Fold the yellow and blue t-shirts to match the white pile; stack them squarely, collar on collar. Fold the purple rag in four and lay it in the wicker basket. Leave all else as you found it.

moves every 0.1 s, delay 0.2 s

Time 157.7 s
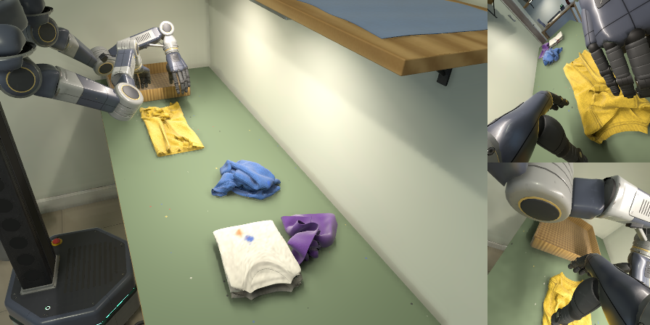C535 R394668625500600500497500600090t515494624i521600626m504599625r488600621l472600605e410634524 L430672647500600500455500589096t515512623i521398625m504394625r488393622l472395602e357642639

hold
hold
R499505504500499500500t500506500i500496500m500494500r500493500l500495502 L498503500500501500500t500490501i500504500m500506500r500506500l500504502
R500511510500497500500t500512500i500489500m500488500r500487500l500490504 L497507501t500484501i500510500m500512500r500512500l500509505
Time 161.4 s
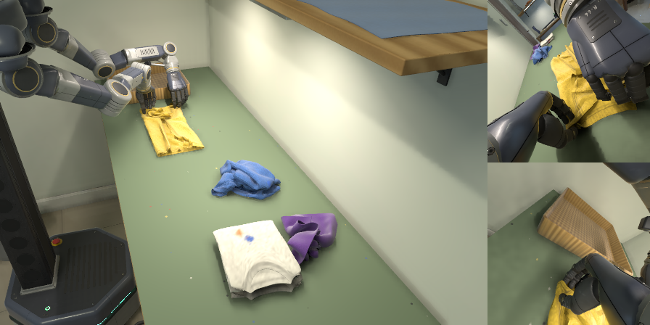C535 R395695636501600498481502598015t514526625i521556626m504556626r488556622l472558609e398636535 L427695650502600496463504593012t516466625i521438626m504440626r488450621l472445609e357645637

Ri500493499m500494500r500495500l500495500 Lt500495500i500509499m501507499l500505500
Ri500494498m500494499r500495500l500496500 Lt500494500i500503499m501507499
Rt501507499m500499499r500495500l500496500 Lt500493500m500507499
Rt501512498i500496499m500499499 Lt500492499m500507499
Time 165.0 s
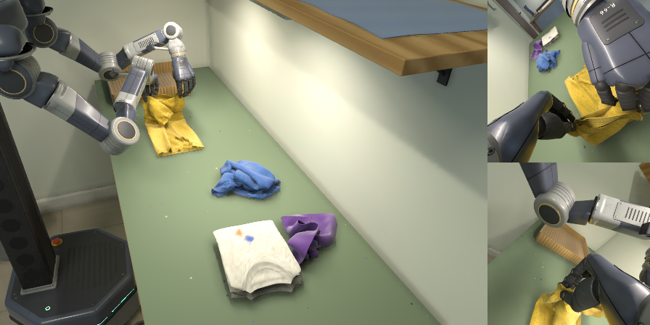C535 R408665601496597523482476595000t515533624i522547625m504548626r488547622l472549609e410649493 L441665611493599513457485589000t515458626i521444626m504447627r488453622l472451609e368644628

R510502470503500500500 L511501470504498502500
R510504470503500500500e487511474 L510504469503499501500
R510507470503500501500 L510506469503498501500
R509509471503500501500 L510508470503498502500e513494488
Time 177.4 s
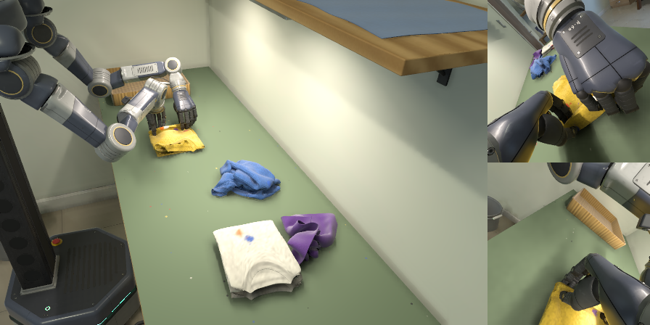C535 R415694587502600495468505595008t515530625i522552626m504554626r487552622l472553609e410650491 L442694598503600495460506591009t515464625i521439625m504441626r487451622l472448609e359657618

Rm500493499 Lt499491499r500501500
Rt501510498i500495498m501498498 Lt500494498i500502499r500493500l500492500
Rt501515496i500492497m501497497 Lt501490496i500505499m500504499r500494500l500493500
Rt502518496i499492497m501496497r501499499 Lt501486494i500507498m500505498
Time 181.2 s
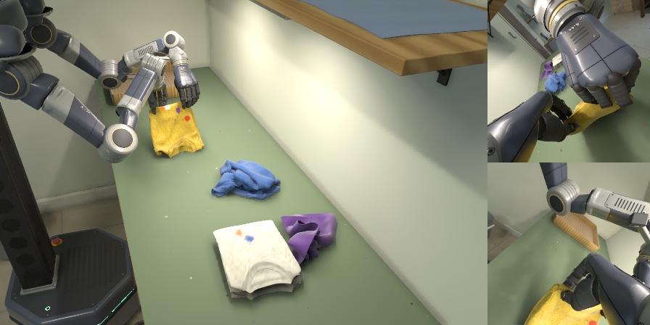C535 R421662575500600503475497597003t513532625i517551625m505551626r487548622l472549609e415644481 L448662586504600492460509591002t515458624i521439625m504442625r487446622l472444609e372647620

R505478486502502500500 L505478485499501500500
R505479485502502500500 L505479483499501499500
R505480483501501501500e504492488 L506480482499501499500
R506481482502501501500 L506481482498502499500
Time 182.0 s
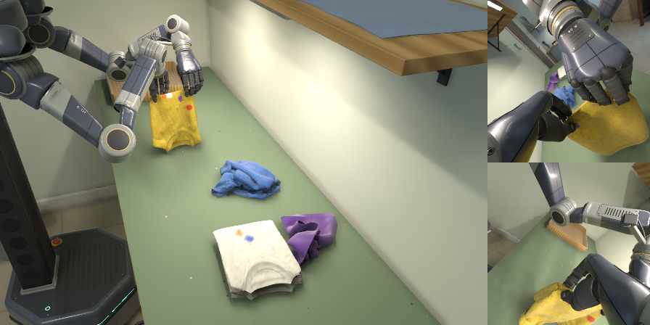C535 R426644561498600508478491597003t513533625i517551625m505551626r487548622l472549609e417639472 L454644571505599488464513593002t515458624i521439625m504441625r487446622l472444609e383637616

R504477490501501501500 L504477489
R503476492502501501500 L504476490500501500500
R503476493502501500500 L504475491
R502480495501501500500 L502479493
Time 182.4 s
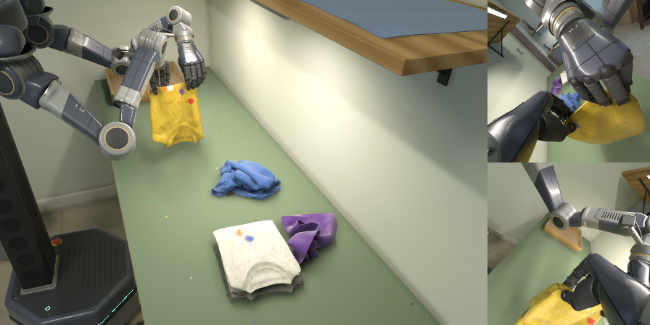C535 R429634556498599511481489597003t513533625i517551625m505551626r487548622l472549609e419635470 L456634565505599487465514593002t515458624i521439625m504441625r487446622l472444609e389630613

R501485497501501501500 L501485496500501499500
R500491499 L500492499
L499497500
hold
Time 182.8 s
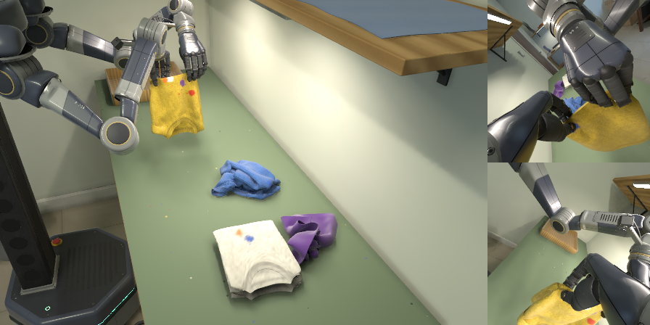C535 R430626554497599514482486597003t513533625i517551625m505551626r487548622l472549609e421632470 L458626563505599487467514593002t515458624i521439625m504441625r487446622l472444609e392625612

R498500500
hold
hold
hold
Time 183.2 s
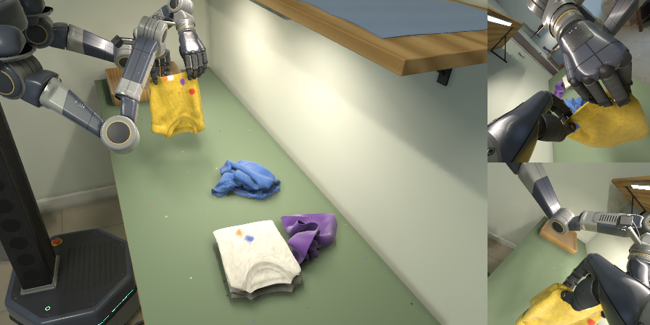C535 R430626554497599514482486597003t513533625i517551625m505551626r487548622l472549609e421632470 L458626563505599487467514593002t515458624i521439625m504441625r487446622l472444609e392625612

hold
hold
hold
hold
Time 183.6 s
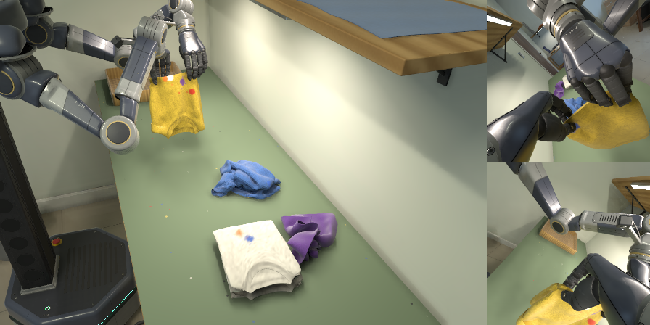C535 R430626554497599514482486597003t513533625i517551625m505551626r487548622l472549609e421632470 L458626563505599487467514593002t515458624i521439625m504441625r487446622l472444609e392625612

hold
hold
hold
hold
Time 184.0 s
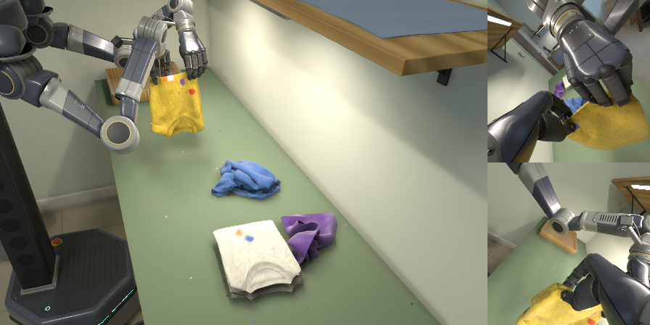C535 R430626554497599514482486597003t513533625i517551625m505551626r487548622l472549609e421632470 L458626563505599487467514593002t515458624i521439625m504441625r487446622l472444609e392625612

hold
hold
hold
hold
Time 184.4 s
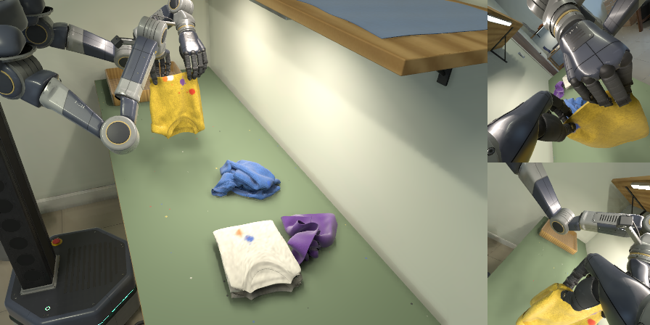C535 R430626554497599514482486597003t513533625i517551625m505551626r487548622l472549609e421632470 L458626563505599487467514593002t515458624i521439625m504441625r487446622l472444609e392625612

B500497500
B501491500
B501485500
B502480500
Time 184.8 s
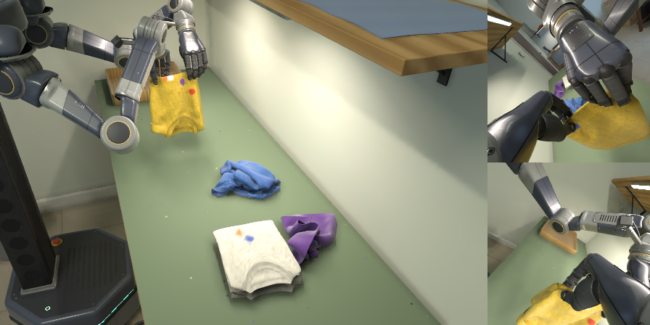C535 R430626554497599513482486597003t513533625i517551625m505551626r487548622l472549609e422632469 L458626562505599487467514593002t515458624i521439625m504441625r487446622l472444609e392625610

B502474500
B503468500
B503462500
B503458500
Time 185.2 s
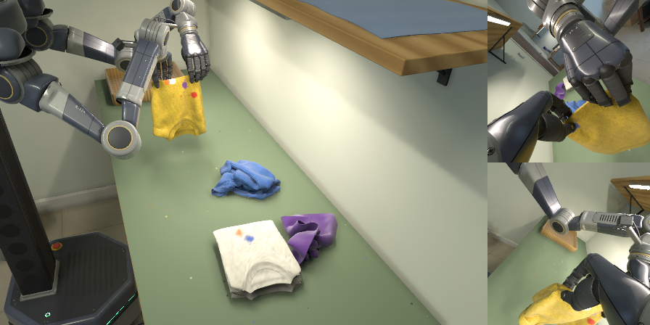C535 R433626544497599513482486597003t513533625i517551625m505551626r487548622l472549609e426632458 L462626553505599487467514593002t515458624i521439625m504441625r487446622l472444609e397625600

B504454500
B504449499
B504445499
B505442500
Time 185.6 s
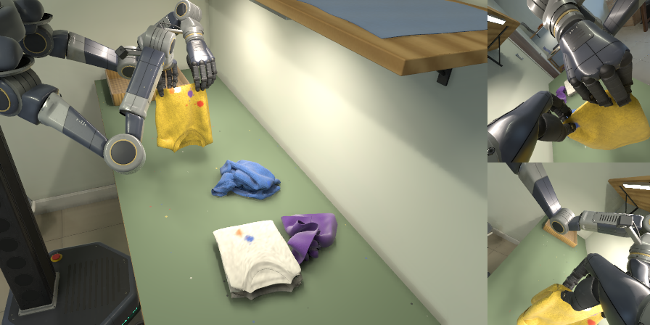C535 R441626526497599513482486597003t513533625i517551625m505551626r487548622l472549609e433632439 L469626534505599487467514593002t515458624i521439625m504441625r487446622l472444609e404625581

B505439500
B505436500
B506434500
B506432500
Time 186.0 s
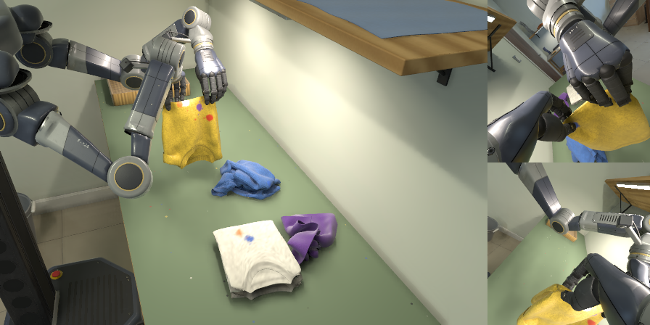C535 R450626501497599513482486597003t513533625i517551625m505551626r487548622l472549609e443632413 L478626509505599487467514593002t515458624i521439625m504441625r487446622l472444609e414625555

B505431500
B505431500
B506432499
B506432499
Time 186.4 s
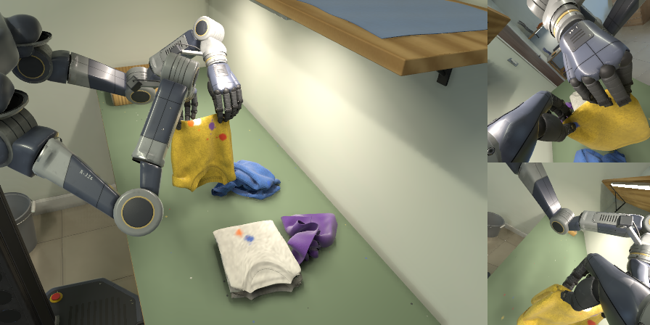C535 R461626472497599513482486597003t513533625i517551625m505551626r487548622l472549609e454632384 L490626480505599487467514593002t515458624i521439625m504441625r487446622l472444609e425625526

B506433500
B505435500
B505437500
B505439500
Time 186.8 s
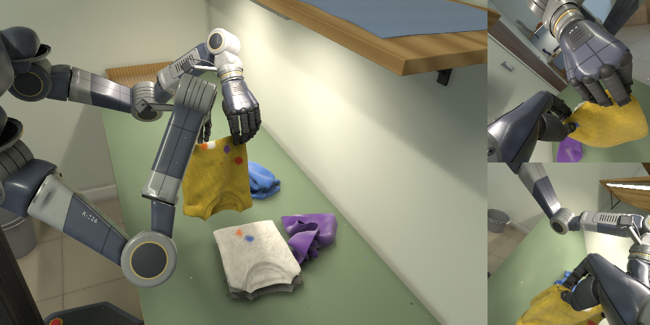C535 R472626443497599514482486597003t513533625i517551625m505551626r487548622l472549609e465632356 L501626452505599487467514593002t515458624i521439625m504441625r487446622l472444609e436625498

B505443500
B504446499
B504450500
B504455500
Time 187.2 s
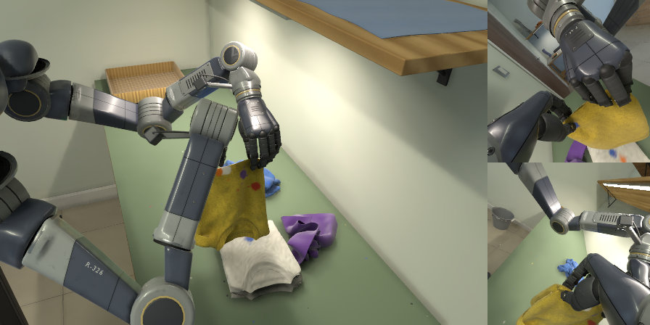C535 R482626418497599514482486597003t513533625i517551625m505551626r487548622l472549609e474632332 L510626426505599487467513594002t515458624i521439625m504441625r487446622l472444609e445625474

B503460500
B503464500
R498499502500500499500 B503469500
B502475500
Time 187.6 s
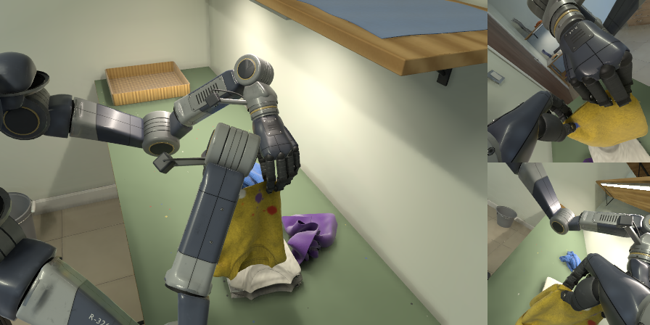C535 R489626400497599514482486597003t513533625i517551625m505551626r487548622l472549609e481632315 L517626408505599487467513594002t515458624i521439625m504441625r487446622l472444609e452625456

B501481500
B501487500
B501493500
hold
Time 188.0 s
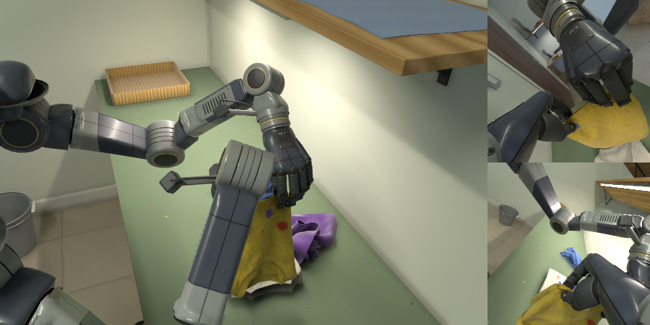C535 R493626390498599514482486597003t513533625i517551625m505551626r487548622l472549609e484632306 L521626398505599487467513594002t515458624i521439625m504441625r487446622l472444609e455625448

hold
hold
hold
hold
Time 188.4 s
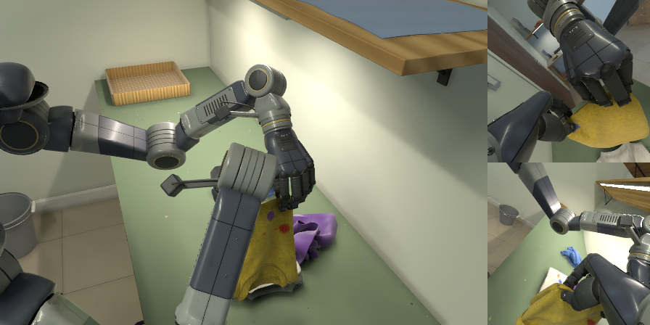C535 R493626390498599514482486597003t513533625i517551625m505551626r487548622l472549609e484632306 L521626398505599487467514593002t515458624i521439625m504441625r487446622l472444609e455625447

hold
hold
hold
hold
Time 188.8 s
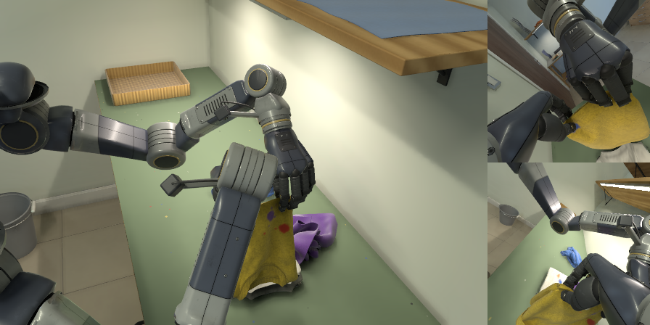C535 R493626389498599514482486597003t513533625i517551625m505551626r487548622l472549609e484632305 L521626398505599487467514593002t515458624i521439625m504441625r487446622l472444609e455625447

hold
hold
hold
hold
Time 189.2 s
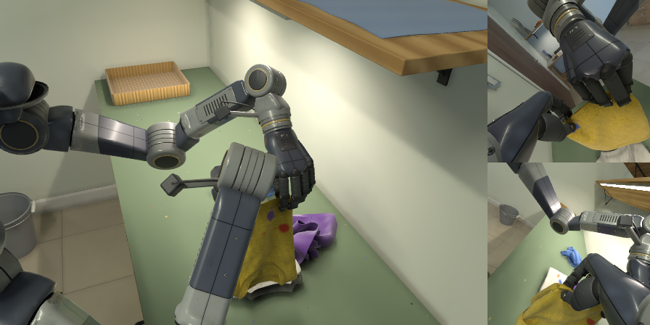C535 R493626389498599514482486597003t513533625i517551625m505551626r487548622l472548609e484632306 L521626398505599487467514593002t515458624i521439625m504441625r487446622l472444609e455625447

hold
hold
hold
hold
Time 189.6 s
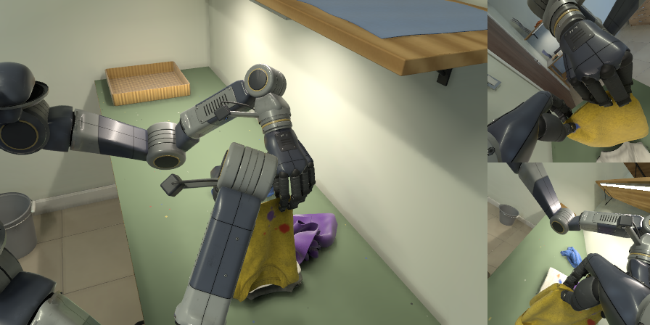C535 R493626389498599514482486597003t513533625i517551625m505551626r487548622l472549609e484632305 L521626398505599487467514593002t515458624i521439625m504441625r487446622l472444609e455625447

hold
hold
R505503497 L505503497
R511508494499500500500 L511508494501500500500
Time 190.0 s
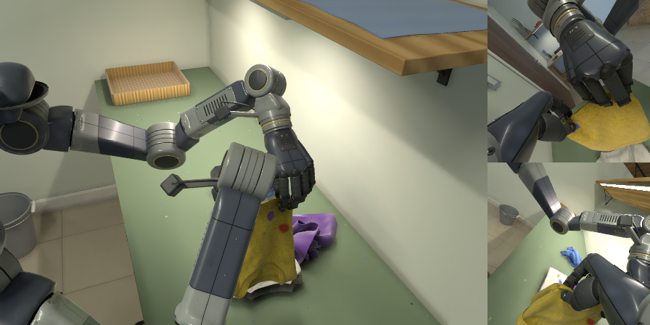C535 R493626389498599514482486597003t513533625i517551625m505551626r487548622l472549609e484632305 L521626398505599487467514593002t515458624i521439625m504441625r487446622l472444609e455625447

R517513493499499500500 L517512492
R519515494499499499500 L519515493501500501500
R516516496498499499500 L517516496501499501500
R512515498 L512514499501499500500
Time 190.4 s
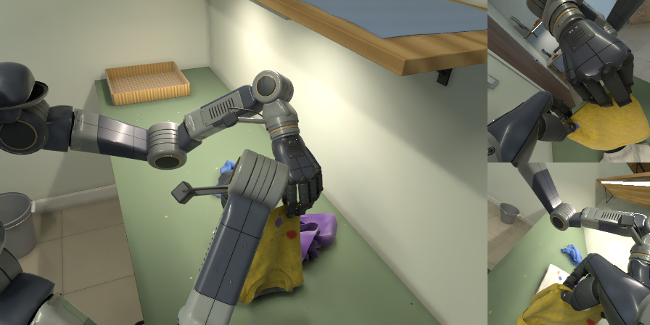C535 R499631387497599513481487597003t513533625i517551625m505551626r487548622l472549609e483634304 L527630395504599488467513594002t515458624i521439625m504441625r487446622l472444609e458623443

R506513502498499500500 L506513502
R501512506 L501512505
R496511512498500499500 L496511512
R494510517498500499500 L494510517
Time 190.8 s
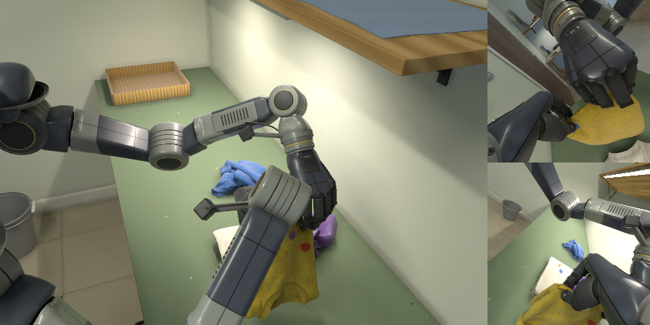C535 R504637387497599510480490597003t513533625i517551625m505551626r487548622l472549609e482635305 L532637395503599490467511594002t515458624i521439625m504441625r487446622l472444609e458623442

R493510520498500499500 L493511520499500499500
R493510521498500499500 L493510521
R493510521497500499500 L493510521498500499500
R493510522497500499500e505495513 L493509521
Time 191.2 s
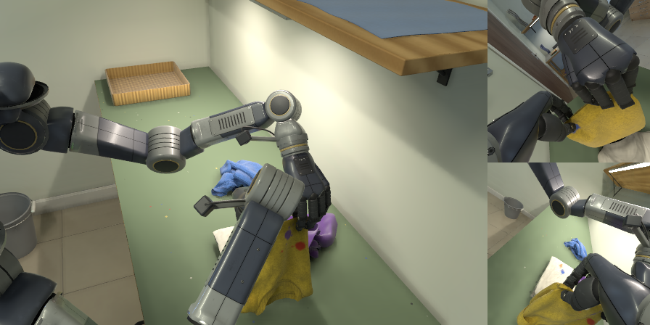C535 R502642394499600507480493598003t513533625i517551625m505551626r487548622l472549609e483636310 L530643402504599489466512593002t515458624i521439625m504441625r487446622l472444609e454628446

R493510522497500499500 L493510522499500500500
R493509522497501499500 L493510522499500500500
R493510522497501499500 L493511521498500500500
R493511521497500499500 L493511520498500499500
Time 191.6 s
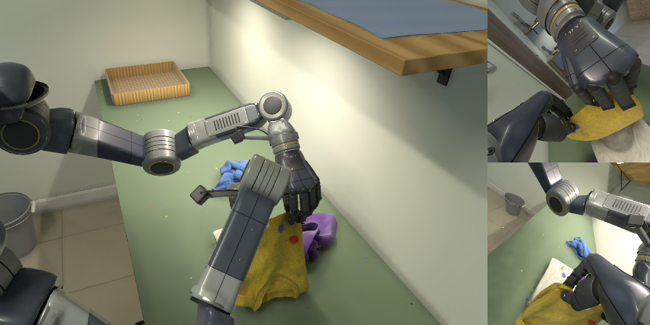C535 R500647404499600501480498598003t513532625i517550625m505551626r487548622l472549609e485634317 L528647412505599486466515593002t515458624i521439625m504441625r487446622l472444609e450633451

R493513520497500499500 L493513520
R493513519497500499500 L493513520499500500500
R494514519497500499500 L493514519498500500500
R494514519497500499500 L494514518
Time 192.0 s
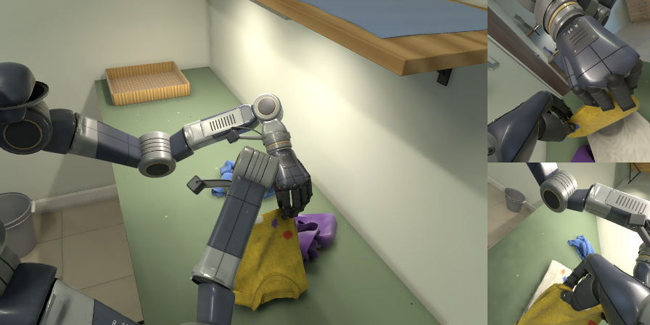C535 R497653413501600496480504598004t513532625i517550625m505551626r487548622l472549609e485633325 L525653421506599484467517593002t515458624i521439625m504441625r487446622l472444609e446636454

R494514518497500499500 L494515518499500499500
R494514518497500499500 L494514518498500499500e493502508
R494515517497500499500 L494515517
R494515516497500499500 L494515516499500500500
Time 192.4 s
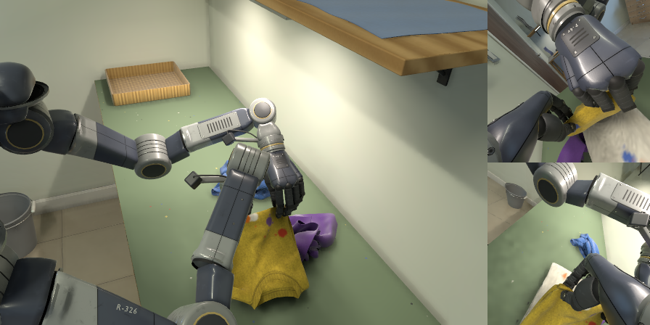C535 R495660422501600491480509597004t513532625i517550625m505551626r488548622l472548609e485632333 L523660430507598481467520592002t515458624i521439625m504441625r487446622l472444609e442639457

R494515516497500499500 L495516515498500499500
R495515516497500499500 L495515515498500499500
R495516514497500499500 L495516515
R495516513498501499500 L495515514499500500500
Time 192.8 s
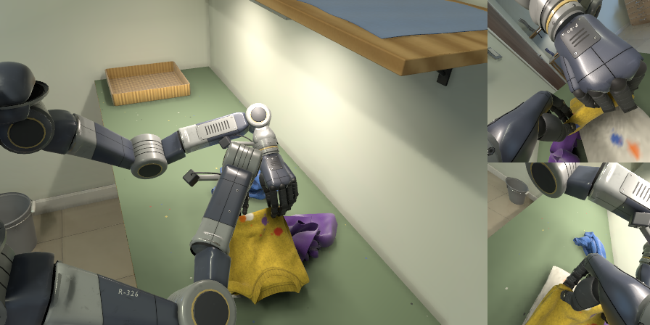C535 R493667429503599486480515597004t513532625i517550625m505551626r488548622l472549609e484631340 L521667437508597478467523591002t515458624i521439625m504441625r487446622l472444609e439641459

R496515512498501499500e497497514 L496514512498500499500
R496514511498500499500e498495514 L496513510
R496512510498500499500e496497514 L496513509
R496512509498500499500 L497513509500500500500
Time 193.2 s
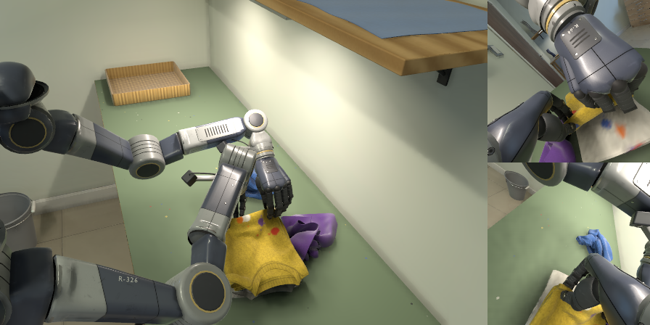C535 R491674436504598481480519596004t513532625i517550625m505551626r488548622l472549609e482630347 L520674444509597475467526591002t515457624i521439625m504441625r487446622l472444609e438642460

R497512508498500499500 L497512508
R497511507 L497510507499500499500
R498508505499500499500 L497508505
R498505503 L498505503
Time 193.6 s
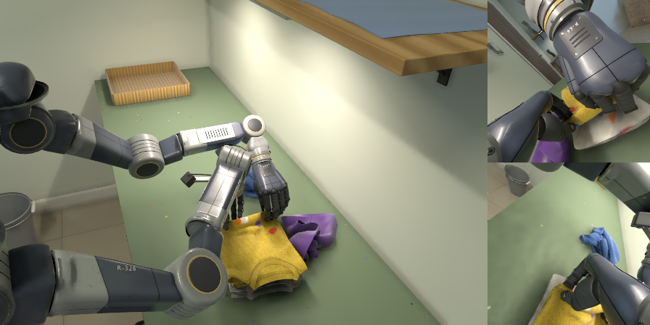C535 R490680440504597478480523595004t513532625i517550625m505551626r488548622l472549609e480630352 L519680448509596475467527591002t515457624i521439625m504441625r487446622l472444609e437642460

R499502500 L499502501
R499500499500500500500
L499499498
hold
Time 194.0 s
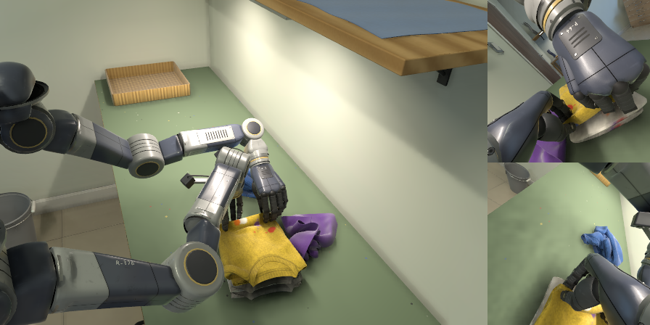C535 R490682441505597477480524595004t513532625i517550625m505551626r488548622l472549609e479630354 L518682449510596474467528590002t515457624i521439625m504441625r487446622l472444609e437641460

hold
R498501501498500500500 L498501501498500499500
R498502503497500499500 L498502503497500499500
R498501502498500499500 L498501502498500499500
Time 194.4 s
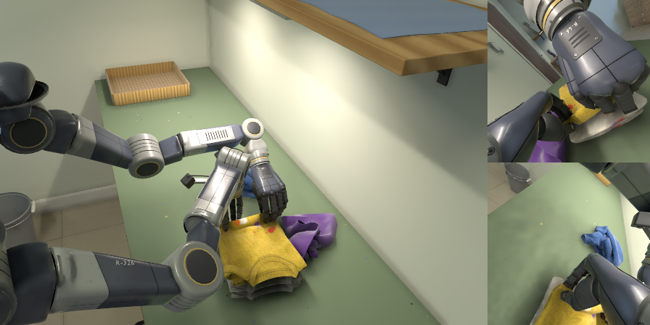C535 R490682442505597475480525595004t513532625i517550625m505551626r488548622l472549609e479629355 L518682449510596473468529590002t515457624i521439625m504441625r487446622l472444609e437641461

hold
hold
hold
hold
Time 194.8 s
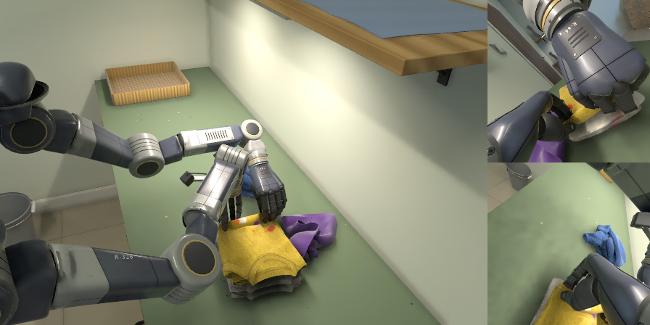C535 R490683442506596473480527594004t513532625i517550625m505551626r488548622l472549609e478629356 L518683450511595471468531589002t515457624i521439625m504441625r487446622l472444609e437641461

hold
L499499498
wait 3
Rt504522492i502488495m500495497r500501500l500502500 Lt502483493i500510497m500505498r500499500l500499500
Rt503512496i503498499m499503499r499508501l499508501 Lt501496497i500504499m500500499r500494500l500494500
Rt502500499i503512501m499512500r500513501l499519501 Lt500510500i500497500m500494500r500489500l501492500
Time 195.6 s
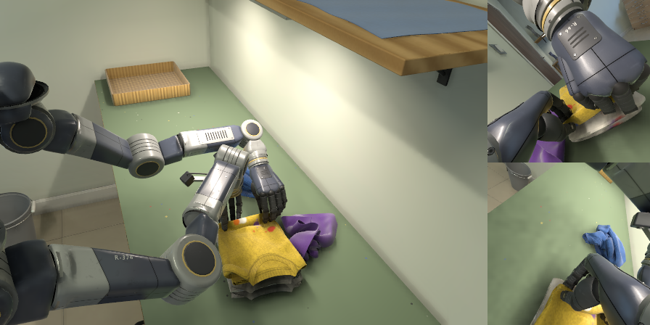C535 R490683442506596473480527594004t513532625i518550625m505551626r488548622l472549609e478629356 L518683450511595471468531590002t515457624i521439625m504441625r487446622l472444609e437641461

Rt501495500i502515501m500513500r500516500l500515500 Lt500515500i500495500m500493500r500488500l500490500
Rt501493500i501518500m500512500 Lt500515500i500494500m500493500l500492500
Rt501493500i500509499m500506500r500507499l501505499 Lt500509500m500497500l500495500
Rt500498500i500502499m500502500 Lt500503500
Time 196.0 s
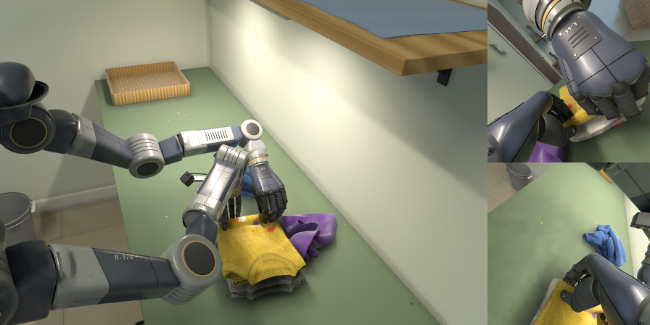C535 R490683442506596473481527594017t515530624i521563626m504563625r487562622l471565610e478629356 L518683450511595471468531590018t515468624i521436625m504435625r487435621l472435609e437641461

Ri500497499 Lt500499500
hold
Li500501500
hold
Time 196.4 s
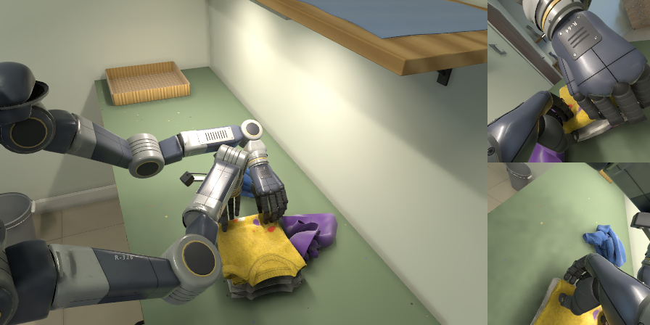C535 R490683442506596473481527594025t515527624i521566625m504567625r487567621l472569609e478629356 L518683450511595471468531590024t515473624i521434625m504433625r487433622l472432609e437641461

hold
R499499501 L499499501
R498498504 L498498504
R496497508 L496496508
R495495510 L495495510
R495493512 L495494511501499501500
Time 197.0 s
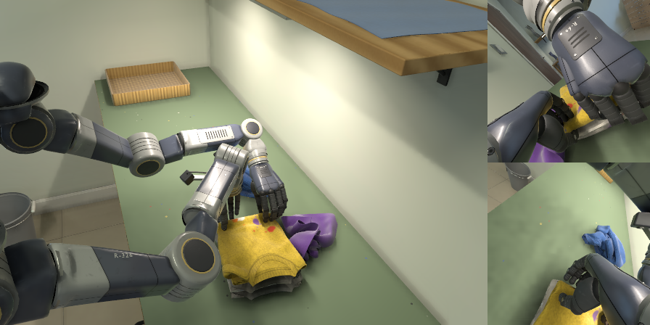C535 R489682445506596473481527594025t515527624i521566625m504567625r487567621l472569609e477628359 L517682452511595471468531590024t515473624i521434625m504433625r487433622l472432609e437640462

R495493513502500500500 L495492511502498501500
R496491510503501501500 L495490511502498501500
R496487507504502501500 L495488510503497501500
R494482503506506500500 L494482509504495502500
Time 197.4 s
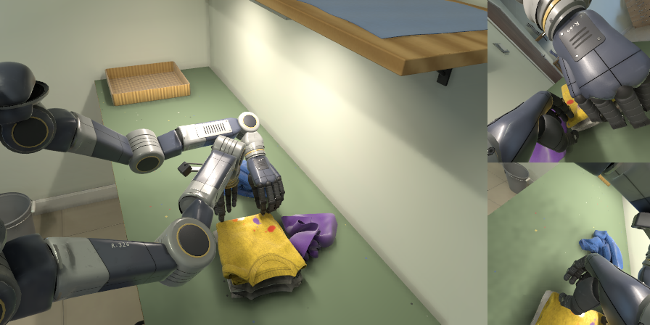C535 R487679450505597475481525595025t515527624i521566625m504567625r487567621l472569609e475625363 L516679458510596473465529589024t515473624i521434625m504433625r487433622l472432609e436639464

R493478498507511500500 L491477508505494502500
R491475495508513501500e511504481 L490474507506493502500
R489474495508513501500e510502482 L489474507505493503500
R490477494506513500500 L489477508503493503500
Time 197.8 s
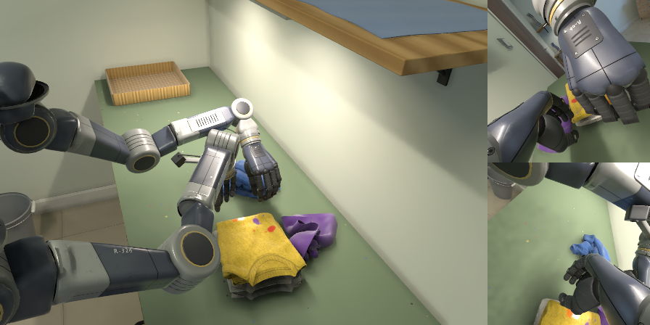C535 R484670451501599485495515599025t515527624i521566625m504567625r487567621l472569609e479627357 L513670463510598482457521588024t515473624i521434625m504433625r487433622l472432609e432642466

R492480494504514500500 L490481509503492502500e491500508
R494481492503515499500 L490483509502492501500
R495481489503515499500 L489483509501492501500
R496481485503515499500 L489484509501492501500
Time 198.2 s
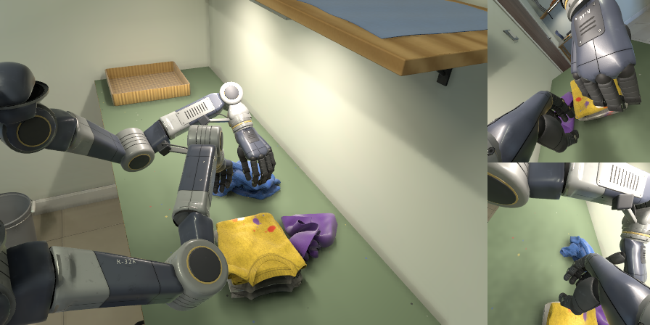C535 R481661449500600493516507598025t515527624i521566625m504567625r487567621l472569609e481628352 L508662467509599487446516583024t515473624i521434625m504433625r487433622l472432609e428642469

R497482483503515499500 L489485509501492501500
R497483481503514499500 L489485509501492501500
R499484479502514499500 L488486510502492501500
R500485476502515499500 L488488510502492501500
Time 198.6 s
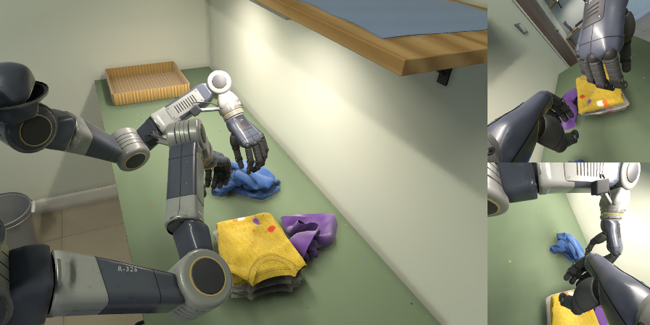C535 R479653443500600498538502592025t515527624i521566625m504567625r487567621l472569609e483629347 L503655472509599490435514575024t515473624i521434625m504433625r487433622l472432609e424643471

R500485474503515499500e505499487 L488489510501492502500
R501486472503514499500 L488490510501492502500
R503488472502514499500 L489491510502493501500
R502491476501512499500 L490494508501494501500
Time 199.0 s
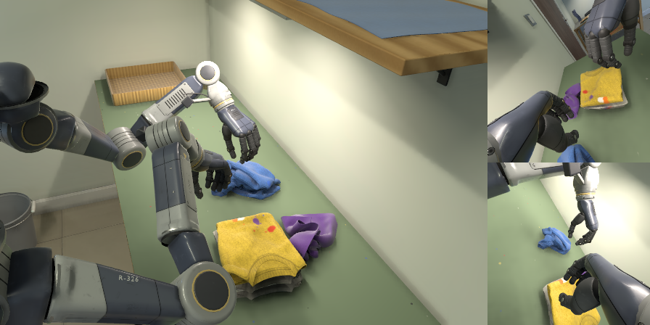C535 R480646432502600503558497581025t515527624i521566625m504567625r487567621l472569609e485629341 L498650478507599493426510567024t515473624i521434625m504433625r487433622l472432609e421643473

R501493483501508499500 L492496505501496500500
R501496491 L496498502501498500500
R500499496500501500500
hold
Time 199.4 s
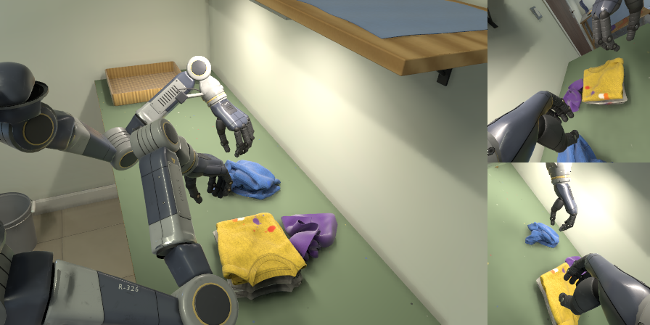C535 R481643424504600504568494573025t515527624i521566625m504567625r487567621l472569609e485630337 L495649481507600495422509562024t515473624i521434625m504433625r487433622l472432609e419644473

hold
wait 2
B500502500
B500506500
B499512500
